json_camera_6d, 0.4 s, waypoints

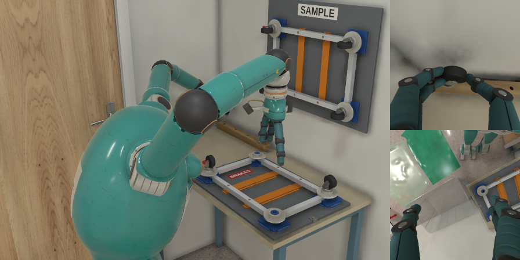R 213 48 1194, 3 93 38, -11 -37 92, 126, tips 0 -75 146, 12 74 147, -12 74 147. L 156 -114 2298, 65 44 63, 55 31 -78, 37, tips 0 27 144, 12 -28 146, -12 -26 146. Base. Camera 1691, -3 -93 -38
{"right": {"position": [0.213, 0.048, 1.194], "rotation": [-0.994, 0.068, -0.086, -0.105, -0.372, 0.922], "gripper": 0.126, "thumb": [0.000, -0.075, 0.146], "index": [0.012, 0.074, 0.147], "middle": [-0.012, 0.074, 0.147]}, "left": {"position": [0.156, -0.114, 2.298], "rotation": [0.531, -0.846, 0.041, 0.549, 0.307, -0.778], "gripper": 0.037, "thumb": [0.000, 0.027, 0.144], "index": [0.012, -0.028, 0.146], "middle": [-0.012, -0.026, 0.146]}, "base": [0.000, 0.000, 0.000]}

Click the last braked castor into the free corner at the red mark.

{"right": {"position": [0.212, 0.048, 1.194], "rotation": [-0.994, 0.066, -0.087, -0.105, -0.371, 0.923], "gripper": 0.126, "thumb": [0.000, -0.075, 0.146], "index": [0.012, 0.074, 0.147], "middle": [-0.012, 0.074, 0.147]}, "left": {"position": [0.174, -0.108, 2.229], "rotation": [0.530, -0.847, 0.039, 0.548, 0.307, -0.778], "gripper": 0.022, "thumb": [0.000, -0.005, 0.130], "index": [0.012, 0.000, 0.136], "middle": [-0.012, -0.001, 0.137]}, "base": [-0.001, 0.000, 0.000]}
